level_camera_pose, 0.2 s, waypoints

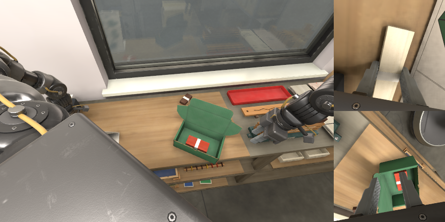R 340 528 295, -23 97 11, -44 0 -90, 34. L -478 714 439, -2 99 -11, 12 -10 -99, 36. Base. Head 38 52. Camera 743, 0 78 62, 100 0 0
R585632324477597511456500410034 L380678360498599489512490401036 B500500500 E500500

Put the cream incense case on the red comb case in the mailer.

L380678360498599489512490401026
